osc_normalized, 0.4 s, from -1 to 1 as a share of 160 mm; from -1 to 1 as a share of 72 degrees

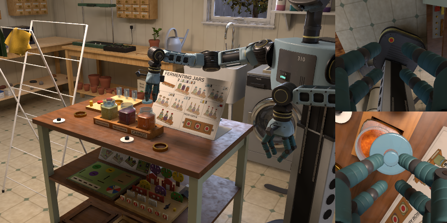R 548 -483 182, 10 -5 -99, -57 -82 -1, 14, tips 19 -15 131, 19 15 131, -19 12 130, -19 -12 130. L 365 208 151, -1 0 -100, 34 -94 0, 22, tips 18 19 131, 19 -19 131, -19 -18 131, -19 19 131. Base. Camera 1150 976 678, -40 -85 -34, -90 43 1

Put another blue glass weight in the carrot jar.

[0.049, 0.071, -0.132, 0.003, -0.004, 0.001, 1.00, 0.000, 0.000, 0.000, 0.000, -0.011, -0.001, 0.000, -0.008, -0.001, 0.000, 0.008, -0.001, 0.001, 0.003, -0.001, 0.000, 0.000, 0.000, 0.60, 0.000, 0.000, 0.000, 0.000, 0.000, 0.000, 0.000, 0.000, 0.000, 0.000, 0.000, 0.000, 0.000, 0.000, 0.000]
